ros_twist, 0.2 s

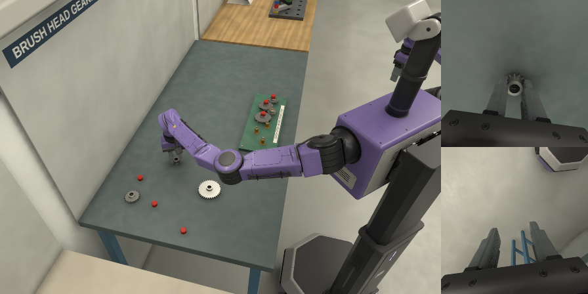R 362 -491 181, 0 0 -100, -9 100 0, 50. L 550 550 23, 0 0 -100, 33 94 0, 25. Base. Camera -385 858 1063, 62 -34 -71, -50 -87 -1

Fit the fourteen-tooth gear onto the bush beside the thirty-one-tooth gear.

right_twist: {linear: {x: 0.000, y: 0.000, z: 0.000}, angular: {x: 0.00, y: 0.00, z: 0.00}}
right_gripper: {position: 0.050}
left_twist: {linear: {x: 0.002, y: 0.000, z: 0.008}, angular: {x: 0.00, y: 0.00, z: 0.00}}
left_gripper: {position: 0.000}
cmd_vel: {linear: {x: 0.000, y: 0.000}, angular: {z: 0.00}}
